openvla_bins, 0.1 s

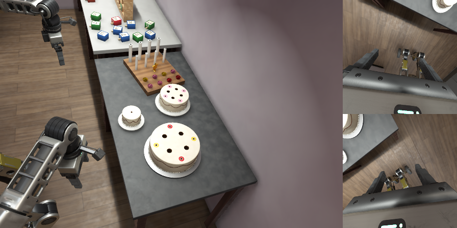R -278 179 775, -3 66 75, 0 75 -66, 80. L -492 -262 1096, -14 65 74, 45 71 -54, 110. Base. Camera 1062, 14 -65 -74

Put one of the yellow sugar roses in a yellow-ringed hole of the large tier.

136 144 125 129 134 134 185 128 128 128 128 128 128 255 128 128 128
